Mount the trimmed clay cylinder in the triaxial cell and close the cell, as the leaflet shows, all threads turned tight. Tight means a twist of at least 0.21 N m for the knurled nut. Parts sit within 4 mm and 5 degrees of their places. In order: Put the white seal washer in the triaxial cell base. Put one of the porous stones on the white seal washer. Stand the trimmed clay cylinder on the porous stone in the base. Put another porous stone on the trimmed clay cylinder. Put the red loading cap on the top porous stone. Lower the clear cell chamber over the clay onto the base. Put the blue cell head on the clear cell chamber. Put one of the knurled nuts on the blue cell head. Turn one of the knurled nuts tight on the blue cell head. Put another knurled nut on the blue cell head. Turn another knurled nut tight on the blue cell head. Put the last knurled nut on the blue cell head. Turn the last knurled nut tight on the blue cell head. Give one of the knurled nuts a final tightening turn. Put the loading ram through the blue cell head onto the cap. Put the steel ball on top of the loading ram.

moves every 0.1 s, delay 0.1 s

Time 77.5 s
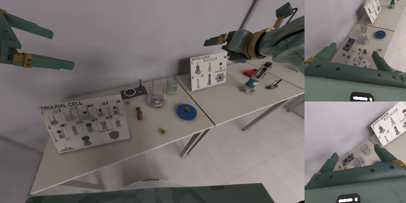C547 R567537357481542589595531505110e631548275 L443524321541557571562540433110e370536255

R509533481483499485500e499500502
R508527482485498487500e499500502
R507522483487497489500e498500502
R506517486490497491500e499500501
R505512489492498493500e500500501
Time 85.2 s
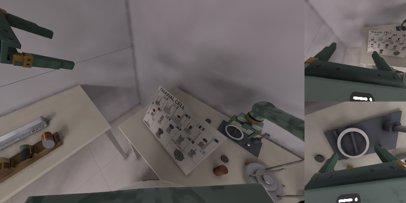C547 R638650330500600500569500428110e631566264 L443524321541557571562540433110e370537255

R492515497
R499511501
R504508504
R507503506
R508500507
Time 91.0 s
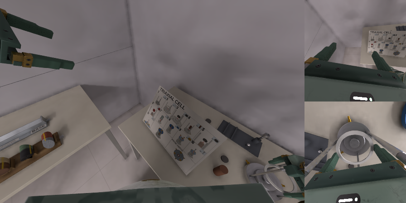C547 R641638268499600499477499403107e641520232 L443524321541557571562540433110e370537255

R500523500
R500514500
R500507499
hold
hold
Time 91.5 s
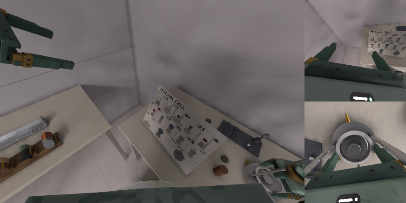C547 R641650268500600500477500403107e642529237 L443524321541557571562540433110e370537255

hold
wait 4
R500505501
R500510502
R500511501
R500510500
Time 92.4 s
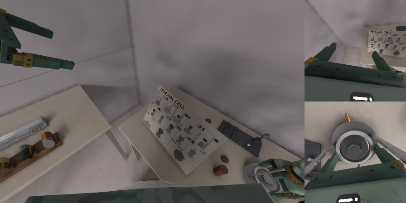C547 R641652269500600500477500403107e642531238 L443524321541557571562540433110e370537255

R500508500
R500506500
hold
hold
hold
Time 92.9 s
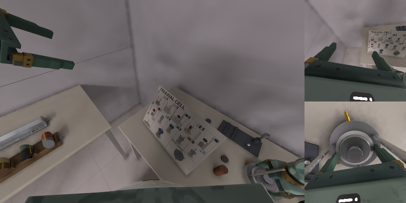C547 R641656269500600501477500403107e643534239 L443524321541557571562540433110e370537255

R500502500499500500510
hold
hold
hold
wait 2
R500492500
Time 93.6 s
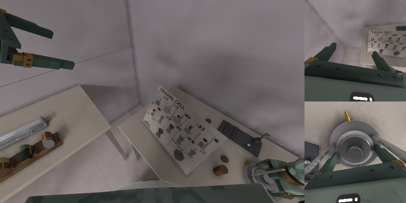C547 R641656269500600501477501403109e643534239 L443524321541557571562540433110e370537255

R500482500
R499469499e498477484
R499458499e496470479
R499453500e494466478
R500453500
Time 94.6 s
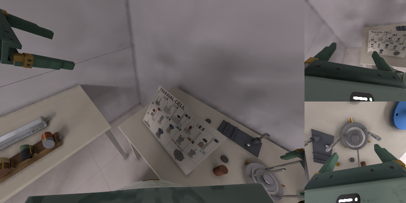C547 R641617269500600500477500403110e635507222 L443524321541557571562540433110e370537255

R504478530500494501460
R506495544500491501460e513522519
R507507554500489500462
R505511558500488500500
R502512557500489500500
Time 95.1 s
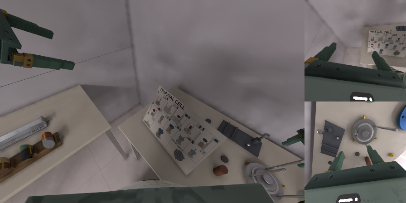C547 R643608287500600500490500401062e638511228 L443524321541557571562540433110e370537255

R497513557501490499500
R492514557501490499500
R487514556501491499500
R483516554501493499500
R478520551501493499500
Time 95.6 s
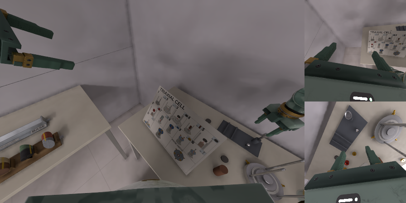C547 R639615318499600499509499400060e641540249 L443524321541557571562540433110e370537255

R474525547501493499500e479541543
R471531540501494499500
R470536535501495499500
R469540529501495499500
R468542525501495499500
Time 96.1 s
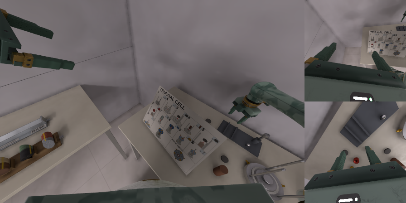C547 R625630342499600499521499402060e629563271 L443524321541557571562540433110e370537255

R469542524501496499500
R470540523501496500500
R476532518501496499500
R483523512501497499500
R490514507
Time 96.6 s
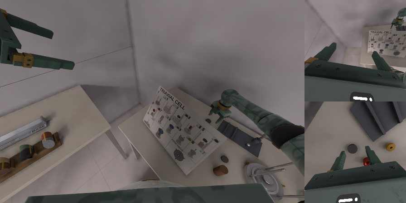C547 R609651354499600499529499404060e611575285 L443524321541557571562540433110e370537255

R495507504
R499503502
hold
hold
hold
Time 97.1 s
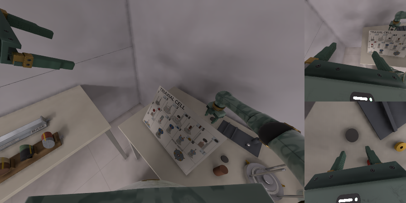C547 R606656356500600500530500405060e606577288 L443524321541557571562540433110e370537255

hold
hold
hold
R504492499503495493500
R508484499506491486500
R511478498509487480500
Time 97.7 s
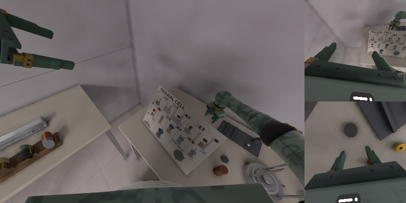C547 R606655356501600500531500405060e608577286 L443524321541557571562540433110e370537255

R512476498512484476500
R512480500514482475500
R512486500516481476500
R510491501517479478500
R509494501517478480500
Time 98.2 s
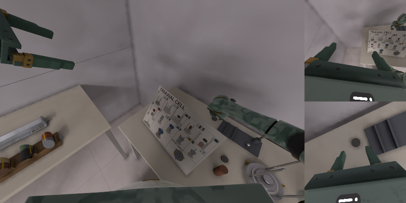C547 R613643356540585533560502420060e620574275 L443524321541557571562539432110e370537255

R508496501517475484500
R506498500515471488500
R506509498512468493500
R506521495508469496500
R505525494503476498500
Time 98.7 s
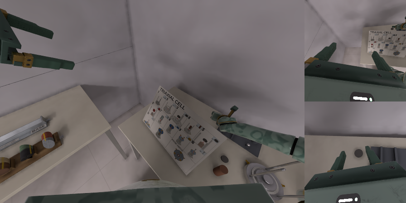C547 R617643357532558575592501460060e629570263 L443524321541557571562540433110e370537255

R504523494500484500500
R503516496500491500500
R502509498500495500500
R501503499
R501501499
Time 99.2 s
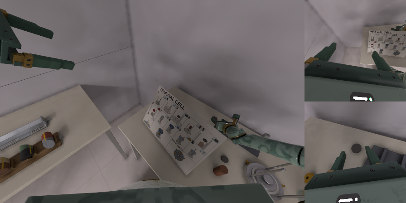C547 R618653354511556582599500486060e630572259 L443524321541557571562540433110e370537255

hold
hold
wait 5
R499499501
hold
R500499500
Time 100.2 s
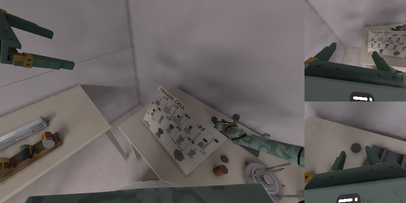C547 R619654354510556582599500487060e630572259 L443524321541557571562540433110e370537255

hold
hold
R502505507
R504510514
R503510516
R503509515
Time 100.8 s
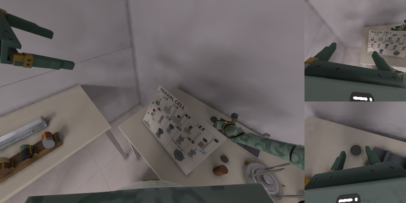C547 R620656359510556582599500487060e627575261 L443524321541557571562540433110e370537255

R502507510
R501503505
hold
R500500501
R500500500500500500460
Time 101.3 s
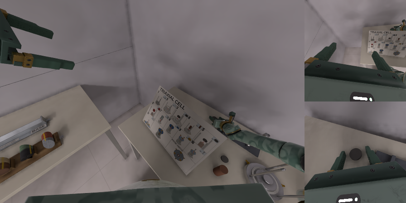C547 R620659363510556582599500487060e623578265 L443524321541557571562540433110e370537255

R500500500500500500460
R500500499500500500460
R499499500500500500490
R500499500500500500490
R500500500500500500490
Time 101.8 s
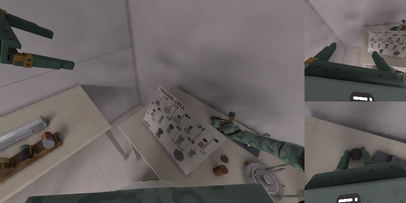C547 R620659363510556582599500487036e623578265 L443524321541557571562540433110e370537255

R500500499
hold
hold
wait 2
R500486500
R500472500
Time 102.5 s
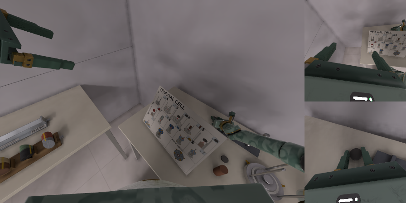C547 R620658362510556582599500487036e623578265 L443524321541557571562540433110e370537255

R501459500
R500448501
R500443500
R500441500500500500500
R500440500
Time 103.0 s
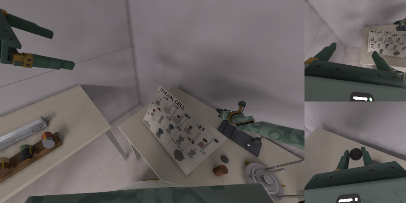C547 R620632363511556582599500487036e634561262 L443524321541557571562540433110e370537255

R500440501
R500441501
R500443501
R501454500
R500467500
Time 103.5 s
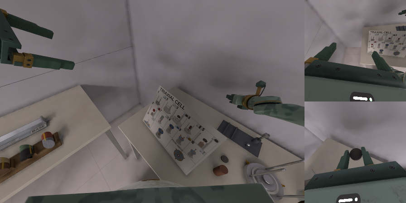C547 R620600363510556582599500487036e640545255 L443524321541557571562540433110e370537255

R500479501
R500489501
R501495500
R501498500
hold
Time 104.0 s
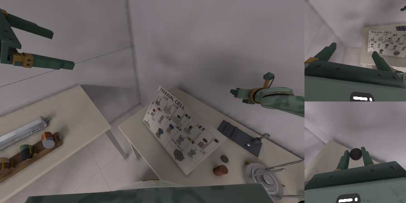C547 R620593363510556582599500488036e641541252 L443524321541557571562540433110e370537255

hold
B497501496
B489504485
B477508470
B466512456
B458516444
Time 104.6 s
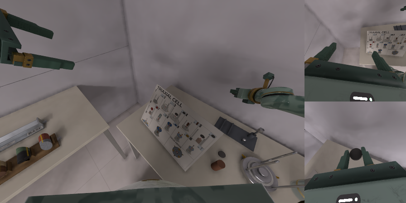C547 R620593362510556582599500488036e640541251 L443524321541557571562539432110e370537253

B452519436
B449520432
B449519433
B452518437
B459516445
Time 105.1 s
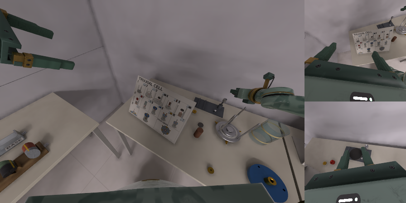C547 R620593363510556582599500488036e641541253 L443524321541557571562540433110e370537255

B468512457
B478507472
B490503488
hold
hold
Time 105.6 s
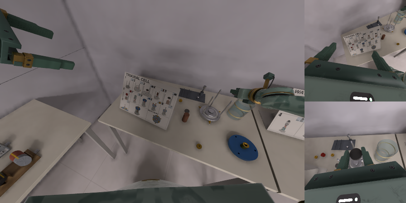C546 R620592363510555583599500488036e641541253 L443524321541557571562540433110e370537256

hold
hold
hold
hold
hold
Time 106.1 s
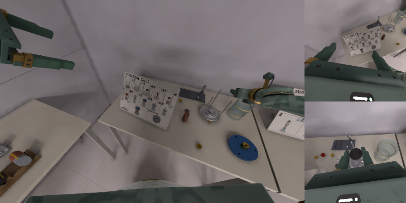C546 R620593363510556582599500488036e641541253 L443524321541557571562540433110e370537255

R490511496500504500500
R480523492500509500500
R472533489500512500500
R470541489500513500500
R480549492500509499500
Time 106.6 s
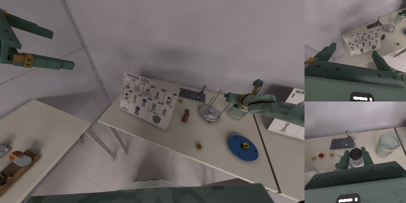C547 R613602360519556581597500476036e639546258 L443524321541557571562540433110e370537255

R491555496500504499500
R498557498
R499555498
R499544498
R500531498
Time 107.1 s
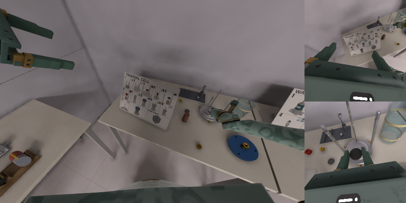C547 R607629358527556579595500468036e631563266 L443524321541557571562540433110e370537255

R501519499
R500509499
R500503499
hold
hold
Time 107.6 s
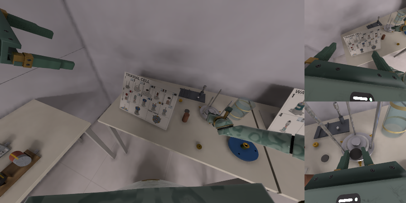C547 R607642357527556579595500468036e628568267 L443524321541557571562540433110e370537255

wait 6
R500500499
hold
hold
hold
R505501511
R511503523
R513504529
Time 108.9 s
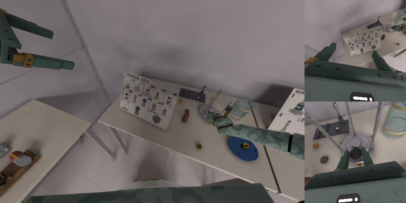C547 R608642359527556579595500468036e628569268 L443524321541557571562540433110e370537255

R513505529e489502518
R510506522
R506506513
R503506505
R500505501
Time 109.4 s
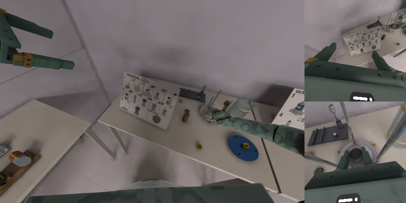C547 R614646372527556579595500468036e622571275 L443524321541557571562540433110e370537255

R500503499
R500502499
hold
hold
R500502499499500500514
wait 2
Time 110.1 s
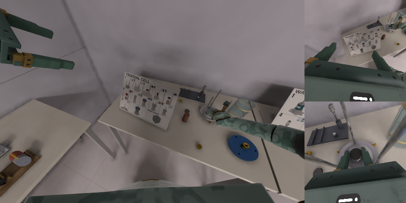C547 R614647373527556578595500468048e621572276 L443524321541557571562540433110e370537255

hold
hold
hold
hold
R498495493
R494490484
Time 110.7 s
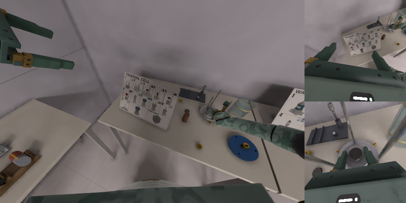C547 R614647373527556578595500468050e621572276 L443524321541557571562540433110e370537255

R490489472
R486490462
R483491458
R478492460
R464494472
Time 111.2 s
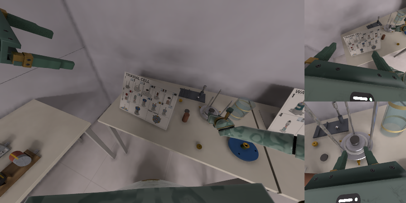C547 R607641354527556578595499468050e629567267 L443524321541557571562540433110e370537255

R449495484501499500512
R441495490
R440495492e477524515
R441495493500499500500
R443495493
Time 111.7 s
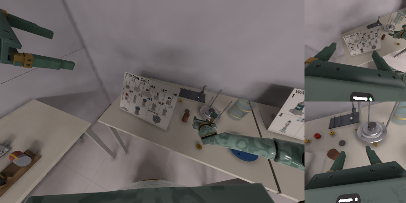C547 R581639345526556579595500469062e623576268 L443524321541557571562540433110e370537255

R454496494
R467497496
R480498498
R490499499
R496500499
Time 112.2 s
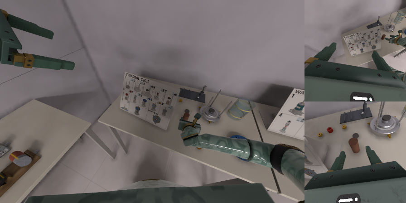C547 R559637342526556579595500470062e611587273 L443524321541557571562540433110e370537255

hold
R500500500500499500500
hold
hold
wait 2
R502505507
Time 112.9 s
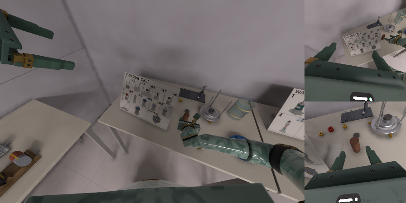C547 R558637342525556579596500470062e610588273 L443524321541557571562540433110e370537255

R504511514
R506513517
R506513518
R506513517
R506512517
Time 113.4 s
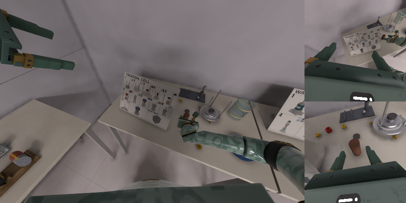C547 R560643350525556579595500470062e608587276 L443524321541557571562540433110e370537255

R506511516
R505510515
R503507511
R502504505
hold
